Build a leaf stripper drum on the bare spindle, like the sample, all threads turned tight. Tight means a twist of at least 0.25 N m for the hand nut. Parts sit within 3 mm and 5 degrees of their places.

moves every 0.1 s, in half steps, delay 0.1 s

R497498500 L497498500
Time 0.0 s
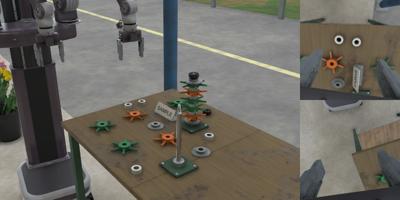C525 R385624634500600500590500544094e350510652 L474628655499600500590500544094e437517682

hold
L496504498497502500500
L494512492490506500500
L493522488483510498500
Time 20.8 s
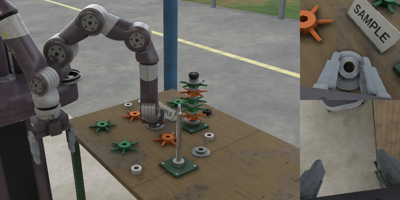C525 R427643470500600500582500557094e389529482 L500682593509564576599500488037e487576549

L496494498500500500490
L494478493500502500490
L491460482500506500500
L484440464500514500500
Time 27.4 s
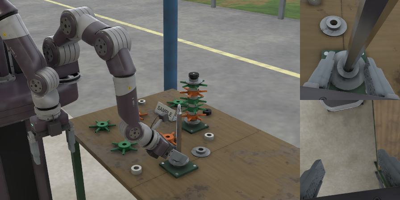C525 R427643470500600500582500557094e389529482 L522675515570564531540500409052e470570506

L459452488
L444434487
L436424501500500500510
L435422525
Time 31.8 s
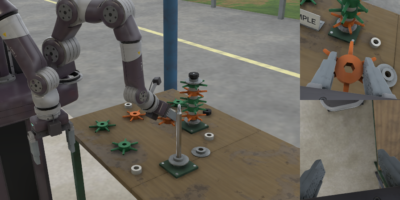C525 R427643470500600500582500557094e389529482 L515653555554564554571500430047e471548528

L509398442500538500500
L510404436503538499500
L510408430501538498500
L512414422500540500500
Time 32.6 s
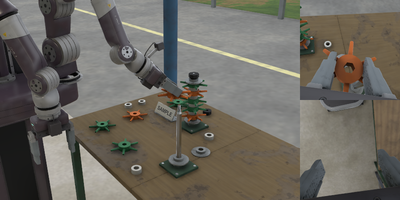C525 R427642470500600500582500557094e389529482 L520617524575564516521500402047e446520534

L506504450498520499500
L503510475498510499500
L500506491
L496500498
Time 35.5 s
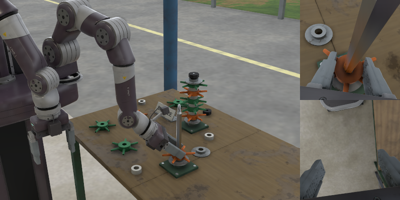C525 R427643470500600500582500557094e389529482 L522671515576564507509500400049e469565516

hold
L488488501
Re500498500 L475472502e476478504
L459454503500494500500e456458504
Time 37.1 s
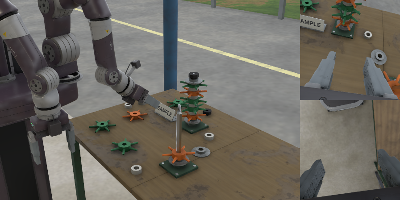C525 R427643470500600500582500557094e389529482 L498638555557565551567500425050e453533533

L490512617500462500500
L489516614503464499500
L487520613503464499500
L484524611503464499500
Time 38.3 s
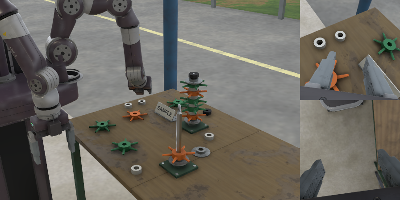C525 R427642470500600500582500557094e389529482 L486657622505564576600500494050e470553574

L442546588500462500500
L440546578501464498500
L438544566503466499500
L448536551502474501500
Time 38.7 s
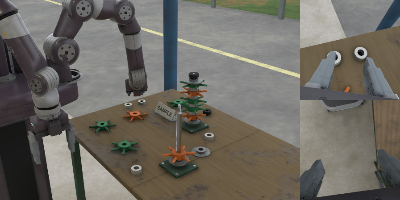C525 R427642470500600500582500557094e389529482 L474667639486565575598500519050e469563587

L462528535500484500500
L476518518
L489508506
L496500500
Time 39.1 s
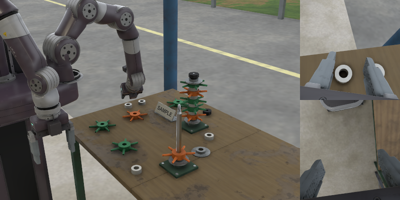C525 R427642470500600500582500557094e389529482 L468672645478565573596500529050e468567592

hold
hold
L497510497
L496524494500498500500
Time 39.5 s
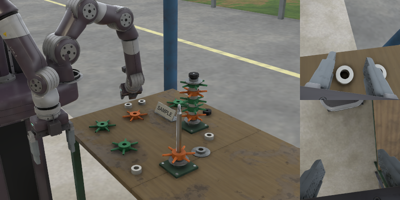C525 R427642470500600500582500557094e389529482 L467673645478565573596500529050e468569592

L497536492
L496538494
L495532496
L497522497
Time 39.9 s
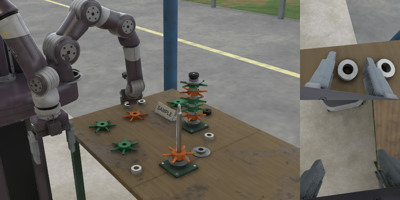C525 R427642470500600500582500557094e389529482 L467681644477564573595500530050e470576592

L499512497
hold
L498498499
L498496499500500500460
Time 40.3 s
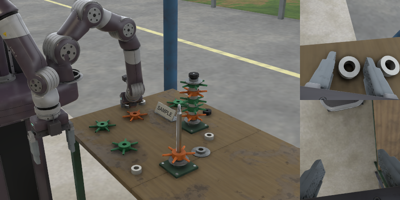C525 R427642470500600500582500557094e389529482 L467683644477564573595500530050e470578592

L498498499500500500460
L498498499500500500460
L498498499500500500490
L498496499500500500490
L502480492500500500490
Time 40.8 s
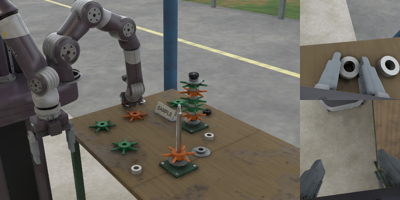C525 R427642470500600500582500557094e389529482 L467683644477564573595500530034e470577592

L505460480500504500500
L515440463500514500500
L525430446500524500500
L529426432500530500500
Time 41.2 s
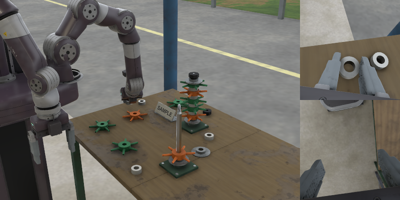C525 R427642470500600500582500557094e389529482 L469674638482565574597500523034e470570589

L533428425502534501500
L534432421500534500500
L537432420500534500500
L536436418500534500500
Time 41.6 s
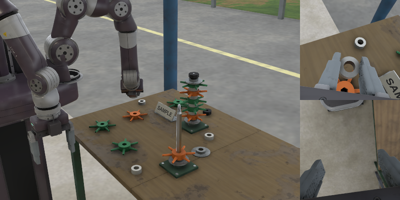C525 R427642470500600500582500557094e389529482 L477657621503564577600500496034e467551572

L538438414500534500500
L539442412500532500500
L538444409500534500500
L538446408500534500500
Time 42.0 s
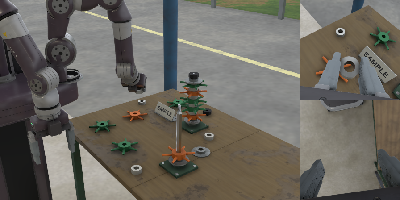C525 R427642470500600500582500557094e389529482 L484646605519564574597500476034e463542561

L538446408500534500500
L539448406500534500500
L540452404498534499500
L541456402498534499500
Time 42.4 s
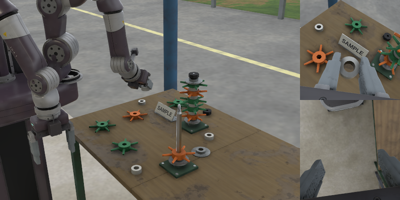C525 R427642470500600500582500557094e389529482 L493636585536564568588500453034e456533549

L539458401500534500500
L540458400500534500500
L538460399499534502500
L539462397497534501500
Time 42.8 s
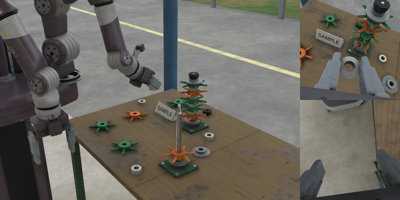C525 R427643470500600500582500557094e389529482 L502626562553564556572501431034e448525540

L540466395498536499500
L540470395500536500500
L541472393500536500500
L542476391498536499500
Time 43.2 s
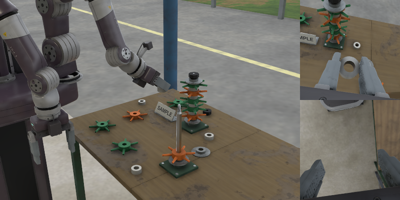C525 R427642470500600500582500557094e389529482 L510621544563564543556501417034e446523536

L539480392498536499500
L536488400498534499500
L530494412499530497500
L521502435498520499500
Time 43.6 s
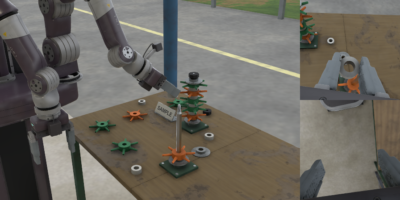C525 R427643470500600500582500557094e389529482 L518618523572564527535501406034e446523531

L512506459498510499500
L506504478
L501500494500502500500
L498496499500502500500
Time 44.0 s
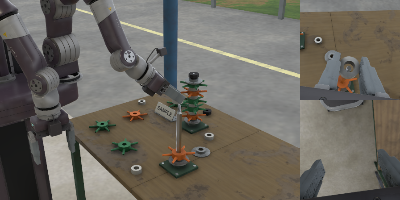C525 R427643470500600500582500557094e389529482 L521620515573564521528500404034e448525527

hold
hold
L500504500
L504514500
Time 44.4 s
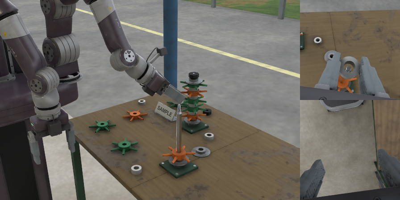C525 R427642470500600500582500557094e389529482 L521619515574564521527500404034e448525528

L503524499
L500534500
L497542501
L495552502
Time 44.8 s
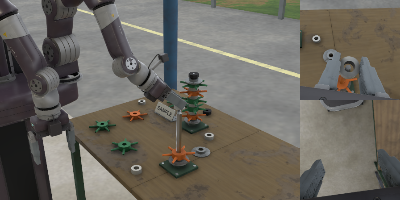C525 R427643470500600500582500557094e389529482 L522626515573564521528500404034e451528525

L496568500
L498584499
L498598499e544576463
L498606499
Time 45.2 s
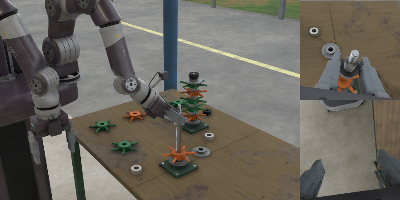C525 R427642470500600500582500557094e389529482 L522645515573564522528500404034e460543518

L496602498
L496592498
L496570500
L498546499
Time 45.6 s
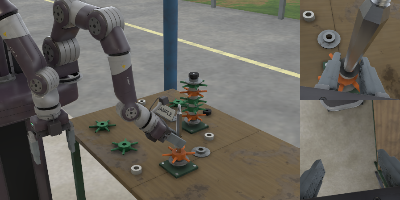C525 R427643470500600500582500557094e389529482 L522664515574564521528500404034e466559513

L497522501
hold
hold
hold
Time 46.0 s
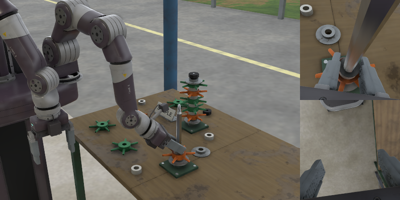C525 R427642470500600500582500557094e389529482 L522667515574564521528500404034e466562512

L498500499500500500516
hold
hold
hold
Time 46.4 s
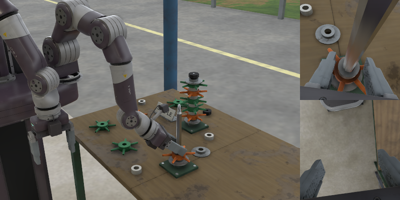C525 R427643470500600500582500557094e389529482 L522667515574564521528500404050e466563512

L493494501
L482484496499498502500
L468472492498494504500
L453468487496486509500
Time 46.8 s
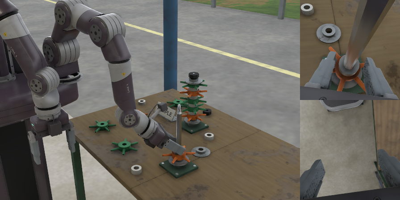C525 R427643470500600500582500557094e389529482 L519665514572565522529500404050e464559511

L440468481495476515512
L430474479493470519500
L425478476492466518500
L421484476490466517500
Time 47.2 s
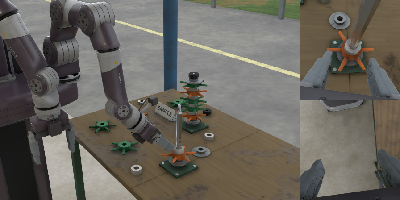C525 R427643470500600500582500557094e389529482 L506659510560574532547500412062e457550507

L416488476490466517500
L411494483491464514500
L408500490492462512500
L408506504494462508500
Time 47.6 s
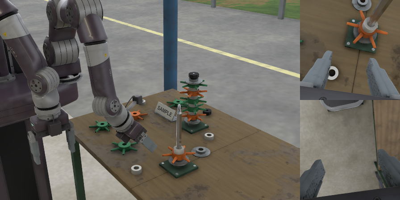C525 R427643470500600500582500557094e389529482 L488657506544581539568499426062e450545502

L412512519495462506500
L423520542498462504500
L436526561502460501500
L457526575506462496500
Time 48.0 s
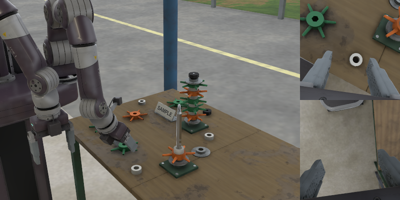C525 R427642470500600500582500557094e389529482 L474660511532582547583499444062e446545500

L469524585511462496500
L482522586512464497500
L492518584515464496500
L500516581518466495500
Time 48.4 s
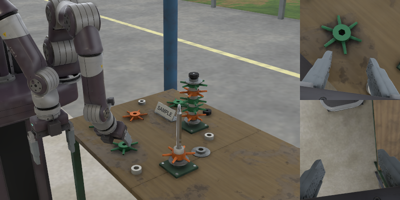C525 R427642470500600500582500557094e389529482 L469666530518577562596500472062e453553501

L503516579520468496500
L504514572520470496500
L504512562517474497500
L507512547512482497500
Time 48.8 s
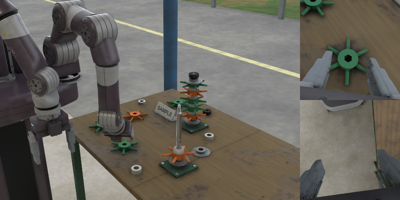C525 R427643470500600500582500557094e389529482 L469669544506568573600500491062e461559504

L505512533507490499500
L501506516504496500500
hold
hold
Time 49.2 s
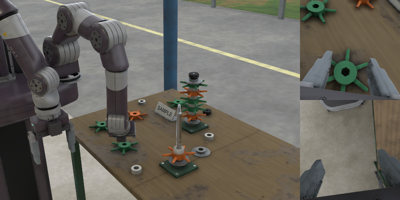C525 R427642470500600500582500557094e389529482 L470671550501564577600500499062e467565507

L496510500
L495524502
L495534502
L495538502
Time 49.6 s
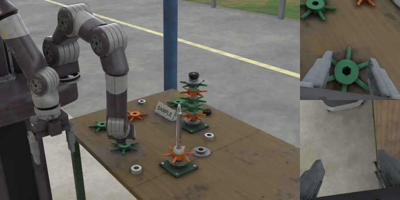C525 R427642470500600500582500557094e389529482 L470676550501564577600500498062e467569506

L496532500
L497522501
hold
hold
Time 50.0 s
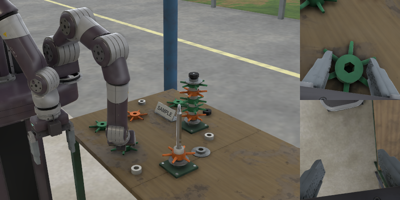C525 R427643470500600500582500557094e389529482 L470681550501564577600500498062e468574505

hold
L498498499498498499460
L498500499500498500460
L497500501500500500460
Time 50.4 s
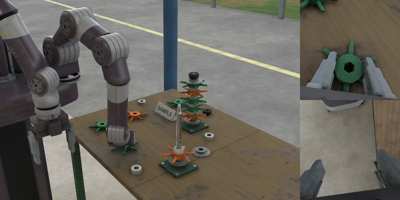C525 R427643470500600500582500557094e389529482 L470681550501564576600500499047e468574505

L497500501500500500490
L497496501500500500490
L502478501500502500490
L505454503500506500500
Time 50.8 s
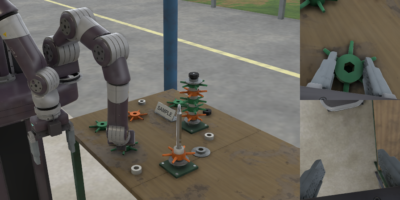C525 R427643470500600500582500557094e389529482 L470679550501564577600500498047e468573506

L514428502501514498500
L528410502501524498500
L540400499503530499500
L547398498503530499500
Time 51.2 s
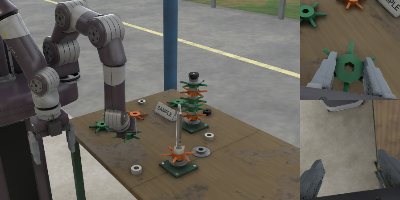C525 R427643470500600500582500557094e389529482 L474665550511565575599500486047e465561508

L555400495503530499500
L560402490503532499500
L562404485503532499500
L566408478503532499500
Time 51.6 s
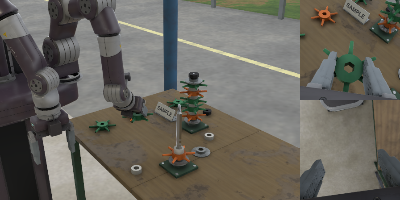C525 R427643470500600500582500557094e389529482 L488643548529565570592500461047e458538518

L568410472503532499500
L570414464501532498500
L568422454501530498500
L568428443501532498500
